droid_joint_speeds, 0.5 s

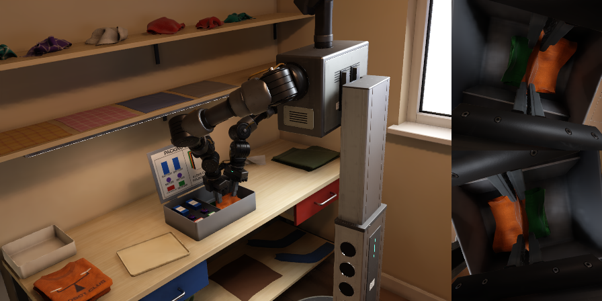R joints 60 -3 -106 66 -50 -23 70, 463 64 853, 11 21 -97, 99 -12 8, 9. L joints 65 24 -112 84 -43 -16 48, 474 147 852, 6 -20 -98, -99 12 -9, 4. Torso joints 939. Base. Camera -683 1385 1746, 62 -70 -36, -77 -64 -7

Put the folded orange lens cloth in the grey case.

[-0.08, -0.08, -0.07, -0.36, 0.19, 0.11, -0.24, 0.96, -0.09, -0.10, -0.01, -0.32, 0.15, 0.07, -0.19, 0.95, 0.000, 0.000, 0.000, 0.000]
